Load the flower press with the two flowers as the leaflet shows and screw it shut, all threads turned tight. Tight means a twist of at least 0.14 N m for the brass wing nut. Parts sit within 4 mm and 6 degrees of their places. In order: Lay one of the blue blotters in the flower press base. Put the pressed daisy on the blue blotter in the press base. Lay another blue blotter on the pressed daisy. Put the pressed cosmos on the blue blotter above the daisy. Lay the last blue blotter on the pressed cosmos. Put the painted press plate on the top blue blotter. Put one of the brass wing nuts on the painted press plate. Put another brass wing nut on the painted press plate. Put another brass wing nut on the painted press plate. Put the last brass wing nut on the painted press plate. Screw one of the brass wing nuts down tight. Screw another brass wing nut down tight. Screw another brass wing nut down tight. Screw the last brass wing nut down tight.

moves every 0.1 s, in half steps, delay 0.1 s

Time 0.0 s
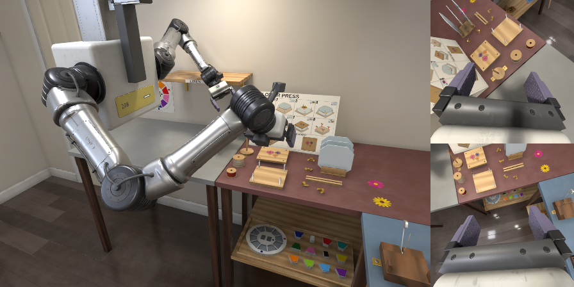C525 R536572413541569560586493450094e448582374 L511590554546563438411536470094e447509630

hold
R500496500 L500496500
R500488500e500488500 L500488500e500488500
R500474500e500474500 L500476500e500476500
R500462500e500462500 L500462500e500462500
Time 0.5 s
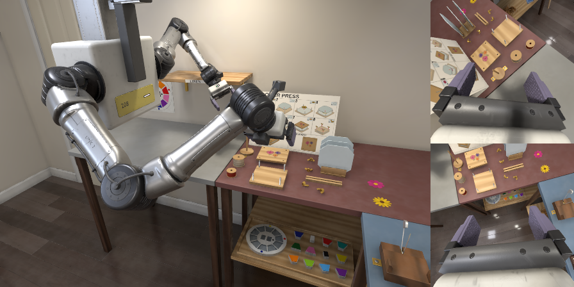C525 R536569413541569560586493450094e448579374 L511587554546563438411535470094e447506630

R500452500e502456499 L500452500e499452498
R500446500e504450499 L500446500e499444496
R500450500e502452499 L500450500e500448497
R500456500e500456500 L500456500e500456500
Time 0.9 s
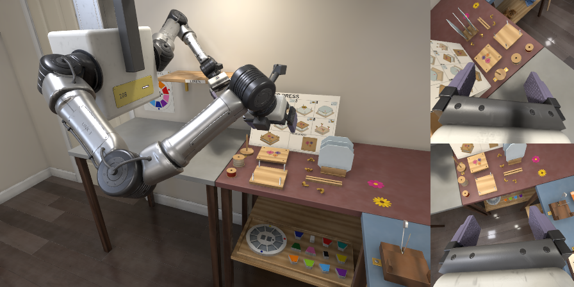C525 R536559413541569560586493450094e448570374 L511577554546563438411535470094e447495629

R500460500e500458500 L500458500e500458500
R500460500e500460500 L500460500e500460500
R500458500e500460500 L501458502e500458500
R500460500e498460501 L500460500e501462502
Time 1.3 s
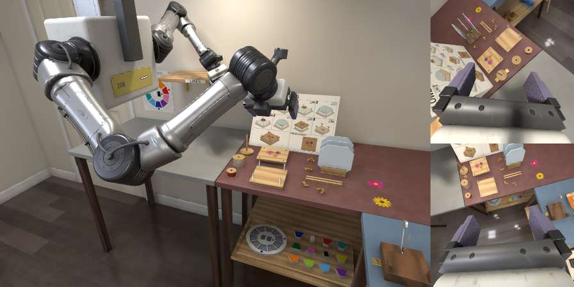C525 R536550413541569560586493450094e448561374 L511569554546563438411535470094e447487629

R500456500e500456500 L500456500e500456500
R500460500e500458500 L500460500e501460502
R500456500e500456500 L500458500e500458500
R500458500e500456500 L500456500e500458500
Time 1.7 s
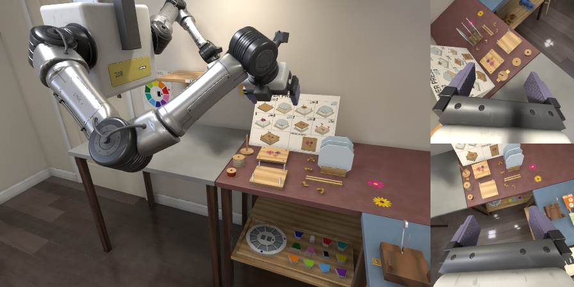C525 R536542413541569560586493450094e448552374 L511560554546563438411535470094e447478629

R500454500e500454500 L500454500e500454500
R500456500e500456500 L500456500e500456500
R500458500e500458500 L500458500e501460502
R500466500e496462501 L500466500e501468504
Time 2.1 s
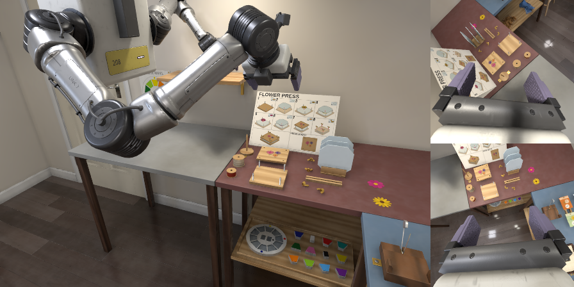C525 R536532413541569560586493450094e448543374 L511551554546563438411535470094e447469629

R500478500e496472501 L500478500e504480505
hold
L500498500
hold
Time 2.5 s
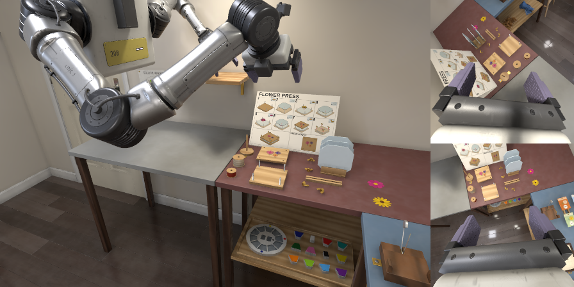C525 R536530413541569560586493450094e448540374 L511548554546563438411535470094e448467630

hold
hold
hold
B501500496
B502500489
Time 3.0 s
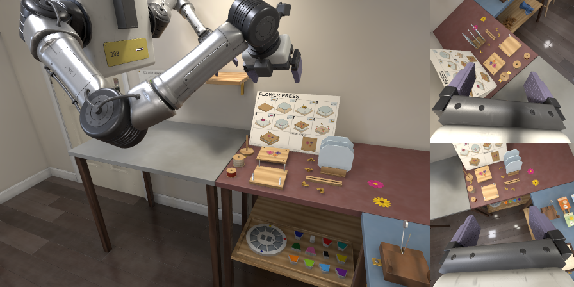C525 R536530412541569560586493449094e447540374 L511548554546563438411535471094e448466630

B503500481
B505500474
B507500467
B508501461
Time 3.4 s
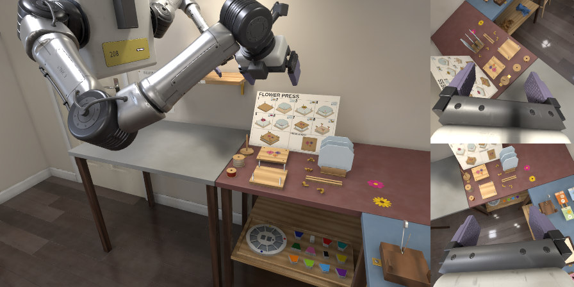C525 R532530403545569557582493443094e441540370 L517548546542563435409535477094e459466626

B509501454
B511501447
B513501441
B514502436
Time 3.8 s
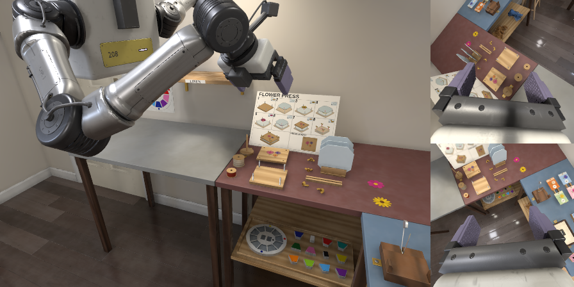C525 R521530384553569550573493432094e427540365 L528548527532563429407535490094e482466615

B515504431
B516505426
B517505422
B518507418
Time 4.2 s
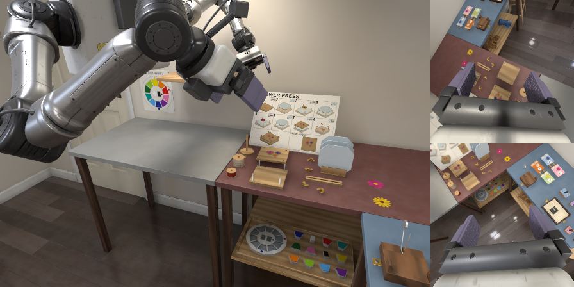C525 R503530360562569538557493418094e407540361 L540548500516563424407535510094e513466594

B519509416
B519510414
B519511412
B518513411
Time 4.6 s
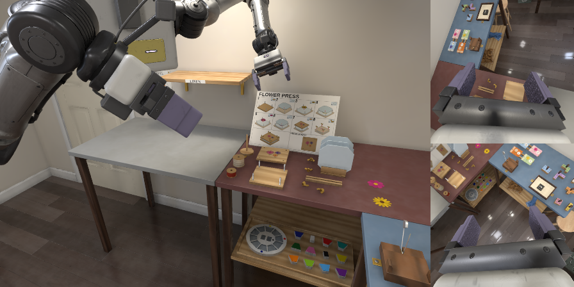C525 R478530339569569521536493407094e385540364 L547548466497563423412535532094e545466564

B517514411
B517515411
B516516412
B514517413
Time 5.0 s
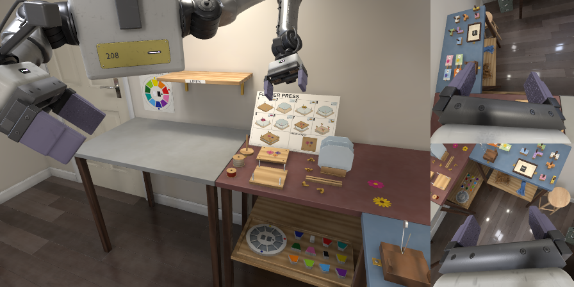C525 R449530327572569503511493401094e365540374 L547548432478563426423535553094e570466528

B512516415
B511516419
B509516422
B507515426
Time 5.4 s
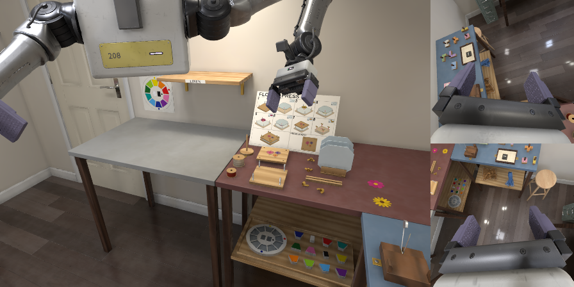C525 R420530324571569486488493401094e350540390 L541548403461563433438535570094e585466491

B506514430
B505513436
B504512441
B503511447
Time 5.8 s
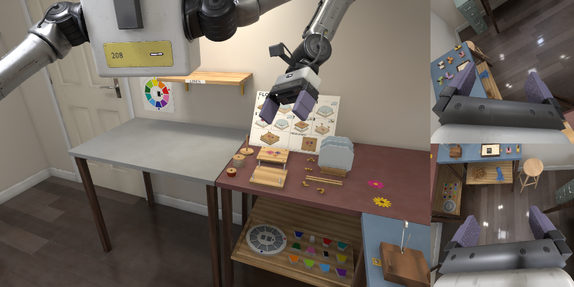C525 R398530329567569473469493405094e341540406 L531548383449563442452535580094e591466461

B502510453
B501508460
B501506467
B501504474
